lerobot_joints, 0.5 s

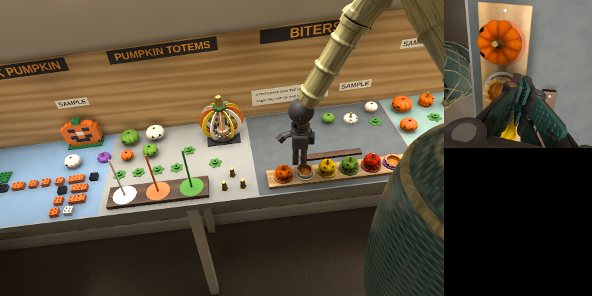R joints 127 15 19 117 -63 -27 15, 637 -160 65, 0 0 -100, 71 -71 0, 1. Torso joints 690. Base. Camera -64 557 1054, 65 -37 -67, -58 -81 -12
{"j1.pos": 127.2, "j2.pos": 15.4, "j3.pos": 18.9, "j4.pos": 116.5, "j5.pos": -62.7, "j6.pos": -27.5, "j7.pos": 14.8, "grip.pos": 1, "t1.pos": 689.8, "forward.pos": 0.0, "left.pos": 0.0, "turn_left.pos": 0.0}

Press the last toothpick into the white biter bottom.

{"j1.pos": 126.5, "j2.pos": 14.9, "j3.pos": 18.6, "j4.pos": 116.2, "j5.pos": -62.9, "j6.pos": -26.8, "j7.pos": 15.1, "grip.pos": 12, "t1.pos": 689.8, "forward.pos": 0.0, "left.pos": 0.0, "turn_left.pos": 0.0}
